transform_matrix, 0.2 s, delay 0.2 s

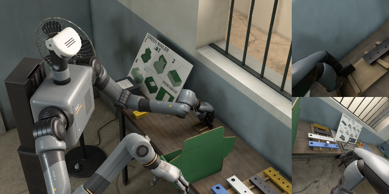R 541 -264 229, 0 0 -100, 100 0 0, 96, tips 17 -13 122, 29 106 123, 6 107 125, -18 107 121. L 626 348 41, 5 5 -100, -76 -64 -7, 7, tips 18 -38 121, 25 -60 124, 6 -63 123, -14 -60 122. Base. Camera 692 -1267 1414, -18 77 -61, 98 22 -1
right matrix: 0.000 1.000 -0.001 0.541 1.000 0.000 0.000 -0.264 0.000 -0.001 -1.000 0.229; gripper: 0.096; thumb: 0.017 -0.013 0.122; index: 0.029 0.106 0.123; middle: 0.006 0.107 0.125; ring: -0.018 0.107 0.121
left matrix: 0.643 -0.764 0.052 0.626 -0.766 -0.641 0.049 0.348 -0.004 -0.072 -0.997 0.041; gripper: 0.007; thumb: 0.018 -0.038 0.121; index: 0.025 -0.060 0.124; middle: 0.006 -0.063 0.123; ring: -0.014 -0.060 0.122
base: 0.000 0.000 0.000

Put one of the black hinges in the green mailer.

left matrix: 0.643 -0.763 0.061 0.625 -0.766 -0.641 0.051 0.348 0.000 -0.079 -0.997 0.047; gripper: 0.000; thumb: 0.018 -0.046 0.119; index: 0.025 -0.054 0.122; middle: 0.006 -0.059 0.123; ring: -0.014 -0.059 0.121
